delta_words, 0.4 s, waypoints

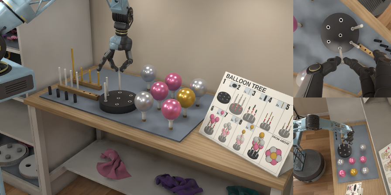R -139 723 1875, -9 100 0, -100 -9 4, 3, tips 0 -15 175, 30 99 175, 0 12 177, -30 99 175. Camera 910, 0 43 90, 100 0 0

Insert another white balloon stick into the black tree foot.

R right 1 down 13 near 1 tipleft 1 close 3t500519491i500500500m500470483r500500500
